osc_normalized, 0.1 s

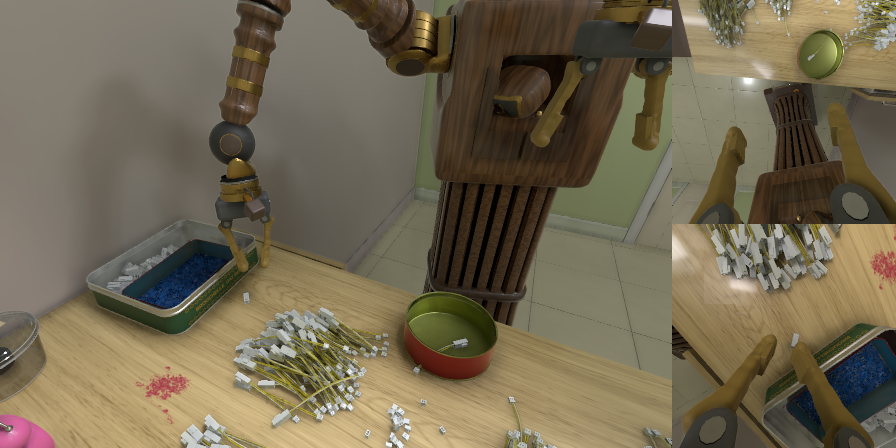R 417 -497 839, 18 10 -98, 39 -92 -2, 20. L 430 -24 1084, 0 0 -100, 0 -100 0, 100. Camera 887 -258 1204, -85 -15 -50, -17 99 -1

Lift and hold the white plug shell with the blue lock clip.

[0.006, -0.012, -0.055, 0.000, -0.006, 0.013, 0.60, 0.000, 0.000, 0.000, 0.000, 0.000, 0.000, -1.00]
